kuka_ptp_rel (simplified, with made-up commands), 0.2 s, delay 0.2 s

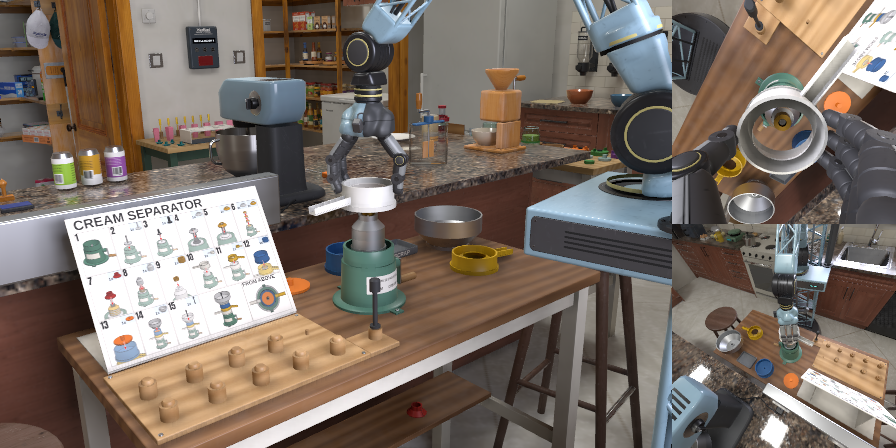R joints -16 21 -7 118 4 40 -17, 608 100 269, 2 1 -100, 92 39 2, 109, tips 0 -69 176, 30 57 178, 0 63 178, -30 56 178. Torso joints 564. Base. Camera -263 1158 573, 65 -71 -28, -74 -67 -3

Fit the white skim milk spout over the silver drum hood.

PTP_REL {A1 0.54, A2 2.78, A3 0.57, A4 0.76, A5 0.52, A6 -3.56, A7 -0.48}
GRIP(94.1)
